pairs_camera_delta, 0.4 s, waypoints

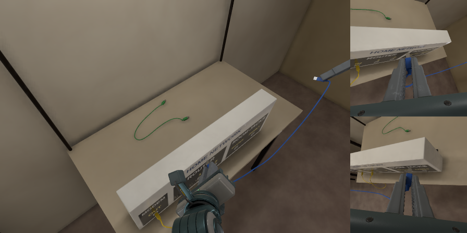R 584 -154 846, -68 44 58, 65 1 76, 12. L 97 147 600, 23 -19 95, 69 -66 -30, 12. Base. Camera 997, 0 -63 -78

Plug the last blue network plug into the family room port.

R: position x=-43 y=+133 z=+99 rotation rx=-12.5 ry=-13.4 rz=+12.6 grip=-12 | L: position x=+33 y=+87 z=+134 rotation rx=+18.7 ry=+14.6 rz=-16.7 grip=-12 | base forward=+0 left=+0 turn_left=+0.0
